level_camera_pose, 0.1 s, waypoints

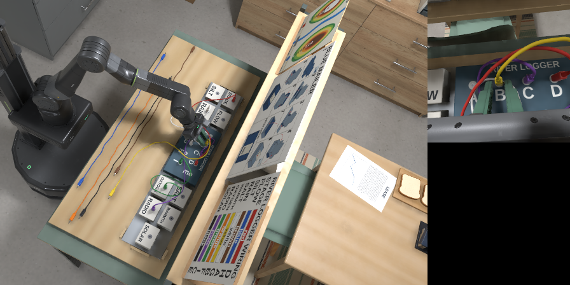R 209 1588 713, 52 82 -24, -43 0 -90, 19. Base. Camera 1667, 14 90 40, 99 -16 0
R552897428552582476457500410019 B500500500

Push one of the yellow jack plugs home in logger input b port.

R552897428544588480457500410019
